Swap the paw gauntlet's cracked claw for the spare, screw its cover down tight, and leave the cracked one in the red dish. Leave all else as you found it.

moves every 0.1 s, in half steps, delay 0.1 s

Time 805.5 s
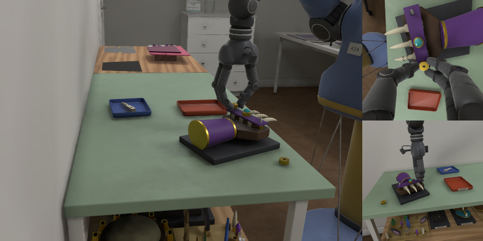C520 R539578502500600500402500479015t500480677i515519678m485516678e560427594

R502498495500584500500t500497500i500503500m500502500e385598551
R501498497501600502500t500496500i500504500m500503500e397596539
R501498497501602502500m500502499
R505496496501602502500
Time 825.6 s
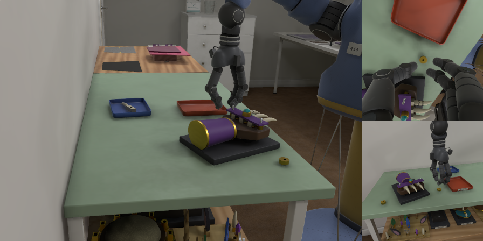C520 R535582528500600500586500552029t500476676i515534679m485520678e529458631

R502472499
R502486499
hold
hold
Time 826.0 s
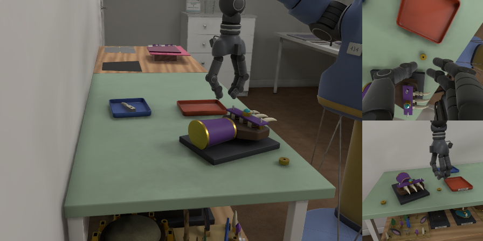C520 R535578527500600500586500552029t500476677i515534679m485521678e530456631

Rt500498501i500502500m500502501
Rt500485505i500513503m500516505
Rt500463507i500527504m500532506
Rt500444502i500545501m500556502
Rt500451497i500544497m500554497
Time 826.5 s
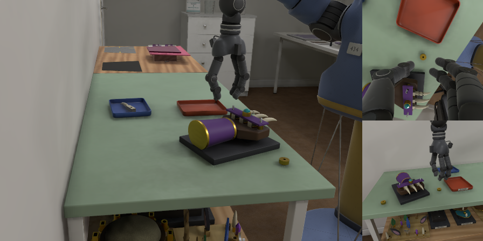C520 R535578528500600500586500552071t500453683i515551682m485541684e530456631

Rt500468494m500536495
Rt500484495i500515496m500520494
Rt500491497
Rm500505498
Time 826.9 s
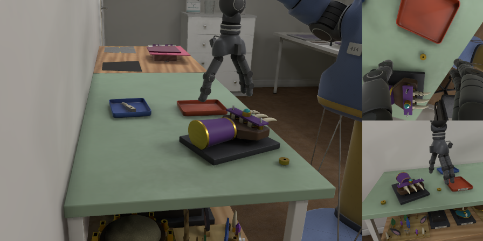C520 R535578528500600500586500552152t500411678i515589679m485587679e530456631

Rt500503498i500496499m500497499
Rt500510503i500482505m500481505
Rt500526508i500472507m500472507
Rt500530507i500472505m500472505
